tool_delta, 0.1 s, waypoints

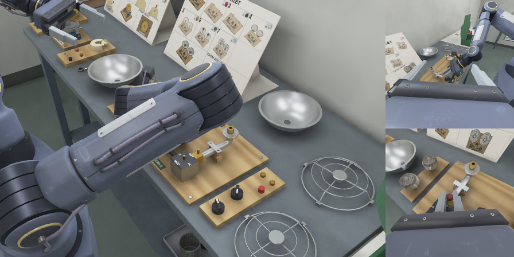R -106 698 904, 19 65 74, 97 0 -25, 15. L -273 469 945, 88 26 -40, -43 7 -90, 110. Base. Camera 765, 0 65 76, 100 1 0

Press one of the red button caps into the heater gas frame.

R497500503500498500485 L500499501 B501500500
